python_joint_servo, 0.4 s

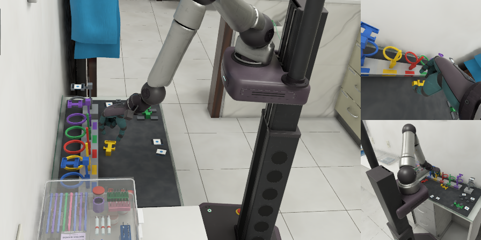R joints -43 58 -11 105 82 -29 -25, 524 187 933, 10 -6 -99, 92 -38 11, 25, tips 15 19 125, 15 75 126, 6 43 74, -10 40 66, -21 39 60. Torso joints 853. Base. Camera 403 1453 1812, -7 -84 -54, -100 2 9
arm.servo_j([-0.754, 1.005, -0.186, 1.833, 1.426, -0.506, -0.431])
arm.gripper.move(0.025)
arm.move_thumb(0.015, 0.019, 0.125)
arm.move_index(0.015, 0.075, 0.126)
arm.move_middle(0.006, 0.043, 0.074)
arm.move_ring(-0.010, 0.040, 0.066)
arm.move_little(-0.021, 0.039, 0.060)
torso.move(0.853)
base.move(0.000, 0.000, 0.000)

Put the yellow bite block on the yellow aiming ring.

arm.servo_j([-0.544, 1.112, -0.137, 1.882, 0.620, -0.577, -0.077])
arm.move_index(0.016, 0.075, 0.125)
arm.move_little(-0.021, 0.039, 0.059)
